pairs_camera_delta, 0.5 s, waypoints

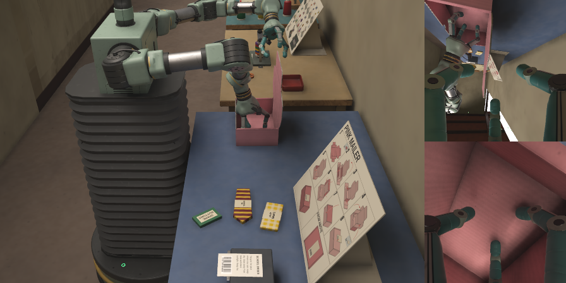R 168 -49 1836, 30 81 51, -95 23 18, 67, tips 0 -42 144, 36 21 144, -36 21 144. L 270 -375 1905, 8 90 -42, 80 19 57, 71, tips 0 44 146, 38 -22 146, -37 -22 146. Base. Camera 980, -4 -84 -54

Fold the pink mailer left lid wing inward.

R: position x=-1 y=+8 z=+4 rotation rx=+0.4 ry=-0.1 rz=+0.1 grip=+8 thumb thumb_x=+0 thumb_y=+0 thumb_z=+0 index index_x=+2 index_y=+5 index_z=+2 middle middle_x=-6 middle_y=+6 middle_z=+2 | L: position x=-1 y=+65 z=-86 rotation rx=+0.3 ry=+2.2 rz=-0.8 grip=+1 thumb thumb_x=+0 thumb_y=+0 thumb_z=-1 index index_x=+0 index_y=+0 index_z=-1 middle middle_x=+0 middle_y=+0 middle_z=+0 | base forward=+0 left=+0 turn_left=+0.0
